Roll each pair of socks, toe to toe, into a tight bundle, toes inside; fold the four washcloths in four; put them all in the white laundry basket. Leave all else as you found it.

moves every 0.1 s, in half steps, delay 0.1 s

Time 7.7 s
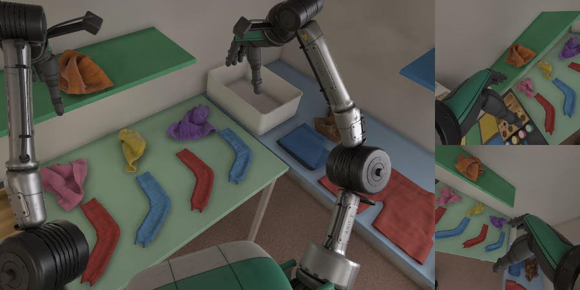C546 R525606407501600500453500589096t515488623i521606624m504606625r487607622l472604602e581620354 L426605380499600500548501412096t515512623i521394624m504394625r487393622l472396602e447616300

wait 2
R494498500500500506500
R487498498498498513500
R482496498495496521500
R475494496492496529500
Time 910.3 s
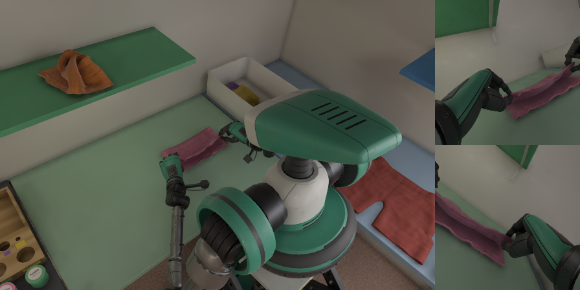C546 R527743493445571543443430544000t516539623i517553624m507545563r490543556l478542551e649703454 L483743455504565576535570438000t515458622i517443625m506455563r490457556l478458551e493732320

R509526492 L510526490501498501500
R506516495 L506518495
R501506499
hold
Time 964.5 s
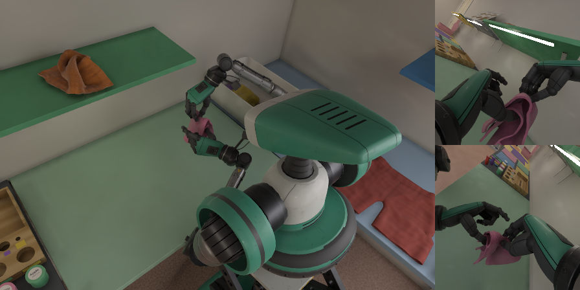C546 R500701477500600500416500446001t516540623i522558626m504556625r487550622l473552609e595685480 L497708467448506585581534547048t515496624i515410625m506456574r490460566l478461559e508734364

L508496503500498500500
L503492500
L501490499
L501488499
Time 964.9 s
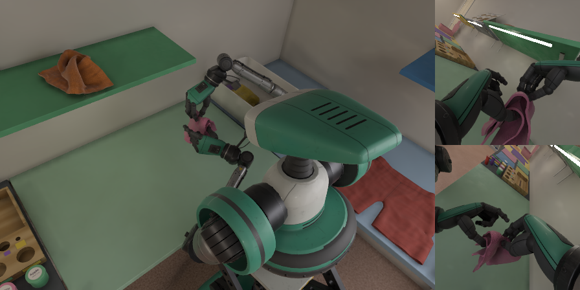C546 R500702477500600500416500446001t516540623i522558626m504556625r487550622l473552609e595685480 L498707468447505585581534548048t515496624i515410625m506456574r490460566l478461559e507733367

L500488500
L497488497
L499488496
L499488496
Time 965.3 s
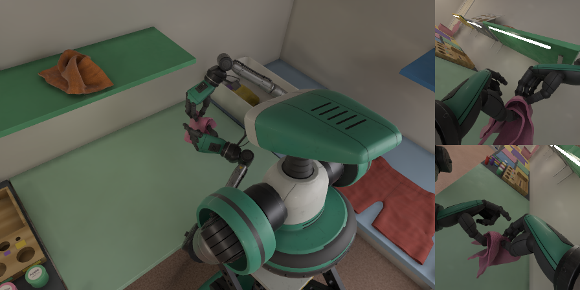C546 R500702477500600500416500446001t516540623i522558626m504556625r487550622l473552609e595685480 L498704467448505585581534548048t515496624i515410625m506456574r490460566l478461559e507733367

L499488496
L497488494
L497488494
L499490496
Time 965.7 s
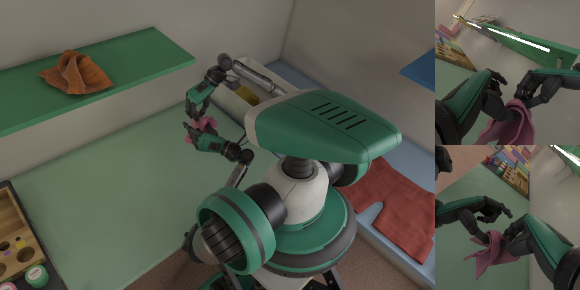C546 R500702477500600500416500446001t516540623i522558626m504556625r487550622l473552609e595685480 L497702466448506585581534548048t515497624i515410625m506456574r490460566l478461559e507733367

L499492499
L499496499
hold
Lt501500500
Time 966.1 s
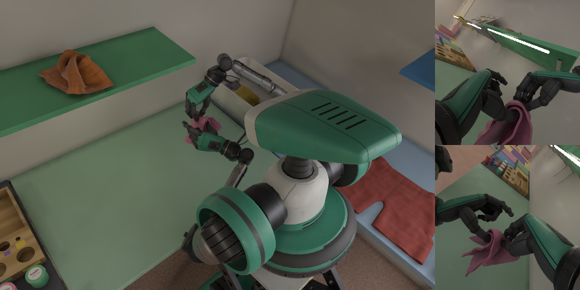C546 R500701477500600500416500446001t516540623i522558626m504556625r487550622l473552609e595685480 L497701466448506585581534548048t514497624i515410625m506456574r490460566l478461559e507733367

hold
hold
hold
hold
